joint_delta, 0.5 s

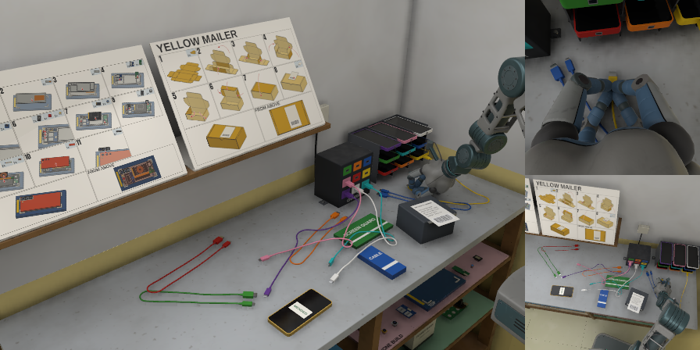R joints 22 -7 39 126 -14 -27 116, 693 -110 18, 70 4 -72, -47 -73 -49, 6, tips 0 -14 155, 11 0 155, 0 11 154, -11 0 154. Torso joints 578. Base. Camera -368 1014 854, 78 -41 -47, -47 -88 -1

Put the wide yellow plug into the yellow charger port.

R500500505497500499499513t500497502i506500502m500509505r488500506 B500500500
